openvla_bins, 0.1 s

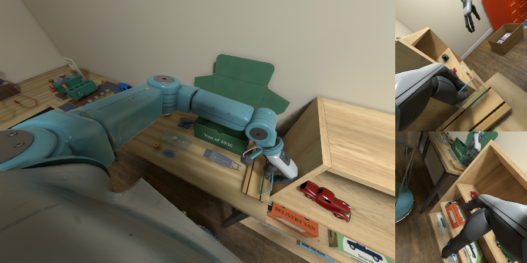R 431 479 216, 0 64 77, -8 -77 63, 96, tips 15 -12 123, 21 106 124, 4 106 125. L 246 157 443, 0 64 77, -88 -37 31, 0, tips 15 -41 123, 20 -54 125, 5 -53 125. Base. Head 35 50. Camera 1334, 0 -64 -77

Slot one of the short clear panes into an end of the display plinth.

128 128 128 128 128 128 255 128 128 128 128 128 128 128 128 128 128 123 123 128 128 128 0 128 128 128 128 128 128 128 128 128 128 128 128 128 128
